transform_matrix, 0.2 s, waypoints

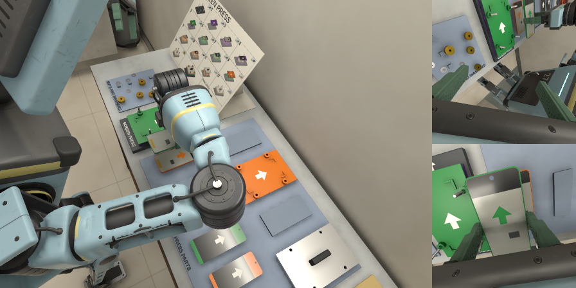R 449 -79 940, 0 0 -100, -14 -99 0, 71. L 486 263 1070, -30 -69 -66, -50 -48 72, 110. Base. Camera 219 -501 1631, 39 39 -83, 81 -58 10
right matrix: 0.990 -0.140 -0.002 0.449 -0.140 -0.990 -0.004 -0.079 -0.002 0.004 -1.000 0.940; gripper: 0.071
left matrix: 0.811 -0.503 -0.297 0.486 -0.548 -0.477 -0.687 0.263 0.204 0.721 -0.663 1.070; gripper: 0.110
base: 0.000 0.000 0.000

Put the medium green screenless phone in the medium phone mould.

right matrix: 0.990 -0.139 -0.002 0.457 -0.139 -0.990 0.000 -0.026 -0.002 0.000 -1.000 0.949; gripper: 0.068
left matrix: 0.812 -0.502 -0.298 0.485 -0.547 -0.477 -0.687 0.263 0.203 0.721 -0.662 1.069
